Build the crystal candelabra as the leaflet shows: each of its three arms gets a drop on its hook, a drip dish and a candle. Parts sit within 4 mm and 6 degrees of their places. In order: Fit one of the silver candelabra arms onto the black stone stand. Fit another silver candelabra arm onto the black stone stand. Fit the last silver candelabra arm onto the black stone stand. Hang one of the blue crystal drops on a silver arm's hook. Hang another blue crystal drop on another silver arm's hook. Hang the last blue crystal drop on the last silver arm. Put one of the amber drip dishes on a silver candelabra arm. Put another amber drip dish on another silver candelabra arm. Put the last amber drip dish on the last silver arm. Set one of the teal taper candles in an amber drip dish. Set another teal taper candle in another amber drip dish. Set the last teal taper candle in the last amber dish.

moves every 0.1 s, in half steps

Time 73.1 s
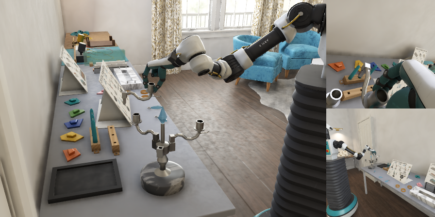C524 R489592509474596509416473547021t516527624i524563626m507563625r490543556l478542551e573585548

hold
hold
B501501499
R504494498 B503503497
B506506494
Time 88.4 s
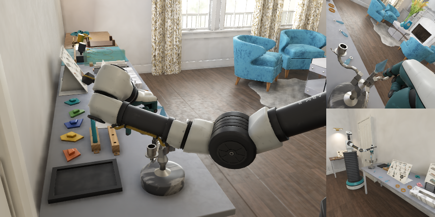C524 R483597445505597522550478584072t515488623i515606624m506543574r490540566l479539559e539578382

B483468524
B482466526
B481464527
B479462530
B479461531
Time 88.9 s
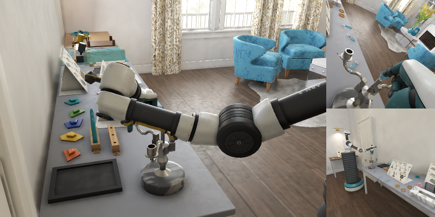C524 R482597451503597522541479589072t515488623i515606624m506543574r490540566l479539559e544578393

B478459532
B477458532
B476456533
B476455534
B476454535
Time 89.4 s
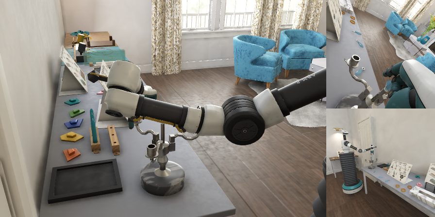C524 R481597457500597522530479593072t515488623i515606624m506543574r490540566l479539559e549578406

B476454536
B476454535
B476454535
B476454535
B476454535
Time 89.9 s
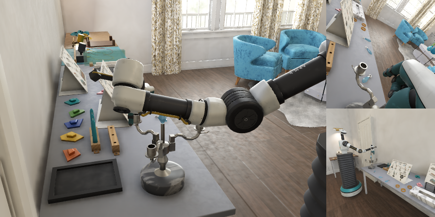C524 R478597463497597522518479596072t515488623i515606624m506543574r490540566l479539559e552578421

B475455535
B476456534
B477457533
B478458532
B478460531
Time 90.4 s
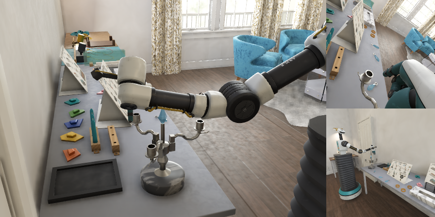C524 R476597468495597522507479597072t515488623i515606624m506543574r490540566l479539559e554578436

B479461530
B480463528
B482465526
B483468525
B484470523
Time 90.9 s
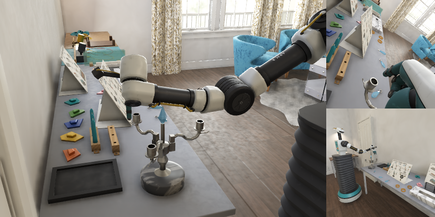C524 R473597473493597521497479598072t515488623i515606624m506543574r490540566l479539559e554578448

B485472522
B486475520
B488478517
B489481515
B491483513
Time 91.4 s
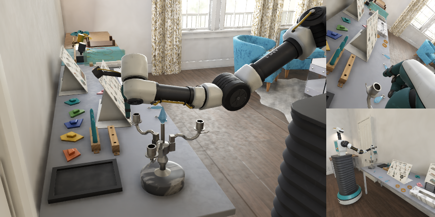C524 R471597475491597521491479597072t515488623i515606624m506543574r490540566l479539559e553578456

B492486511
B494489508
B496493505
B498496503
hold
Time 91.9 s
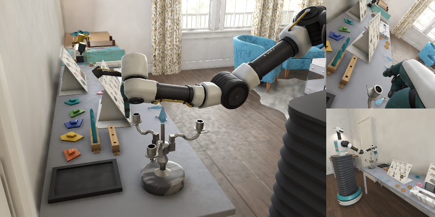C524 R470597476491597520489479597072t515488623i515606624m506543574r490540566l479539559e552578459

hold
hold
hold
hold
R500496533496500502500t500509502i500491502
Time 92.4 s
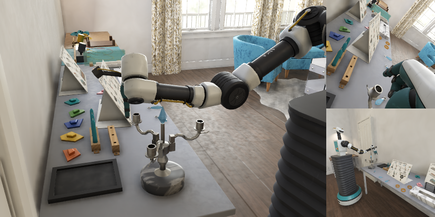C524 R470597476491597520489479597071t515488623i515606624m506543574r490540566l479539559e552578460

R497496568495498503500t500511502i500488502
R495498602494496505500t500513501i500488501
R496502614494494507500t500511500i500489500
R502506621497490508500t500509500i500489500
R503512620502488508500t500510500i500489500
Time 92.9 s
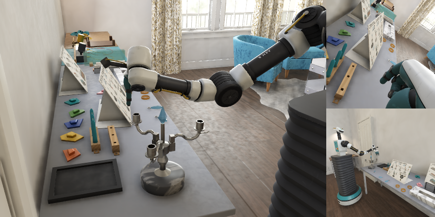C524 R468598499486598515486483597046t515505625i515587626m506543574r490540566l479539559e553583478

R509522617506484508500t500510500i500489500
R510532610508480507500t500509500i500490500
R516550601508474507500t500508500i500495500
R521568587507470506500t500499499i500498499
R529590566504466505500t500506499i500491499m500500498r500500498l500500499
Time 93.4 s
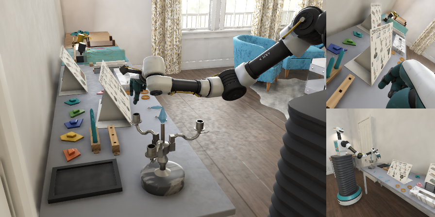C524 R470611527477596517466476591028t515516625i516575625m506543574r490540566l479539559e566590508

R535600541501464502500t500501500i500497500m500501500r500499500l500500501
R544608519496464497500t501509499i501492499m500500499r500500499l500500499
R551606505493466494500t500501500i500504500m500500501r500500501l500500501
R557604500490468493500m500500501
R562602500488470493500i499505501
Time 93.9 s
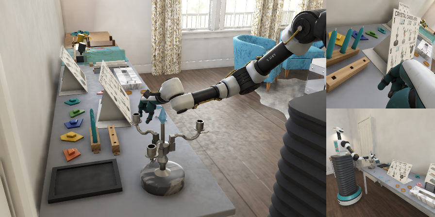C524 R482638530476597506441481578023t515520624i516573625m506544574r490540566l479539560e585591527

R569596505485470492500
R576588511482468491500
R577576519481466489500
R574568525481466489500
R556560525485472492500
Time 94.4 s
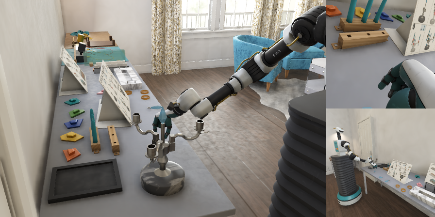C524 R498657533485598488422495562024t515520624i515574626m506544574r490540566l479539560e599583542

R539556522491480495500
R516534510496490497500
R506514504
hold
R501496497500500500500
hold
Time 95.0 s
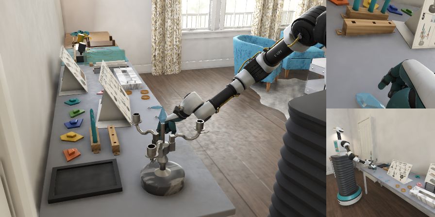C524 R503665536488598482417500555024t515520624i515574626m506544574r490540566l479539560e602583543

hold
R498506496
R497516495
R497524493
R497526495
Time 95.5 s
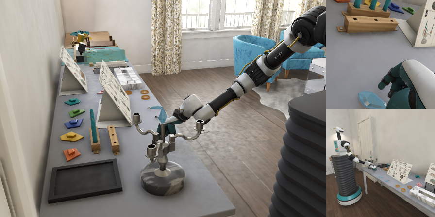C524 R502669536488598482417500555024t515520624i515574626m506544574r490540566l479539560e602587540

R497524495
R501520497t500505500i500494500
R501512497
R502506499t500505500i500494500
Rt500504500i500494500
